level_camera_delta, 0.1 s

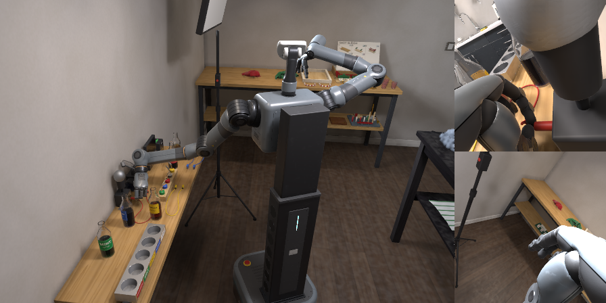R 446 566 1971, 0 100 0, -29 0 96, 96, tips 17 -13 122, 29 106 123, 6 107 125, -18 107 121. L -446 1047 1374, -13 98 -18, -34 13 93, 0, tips 16 -38 108, 24 -52 110, 6 -45 64, -14 -42 57. Base. Camera 1084, 0 49 87, 100 -1 0

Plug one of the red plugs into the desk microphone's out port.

R499500500t500500500 L497499501500501501501t503491495i499510493m500500499r500500499 B500500500
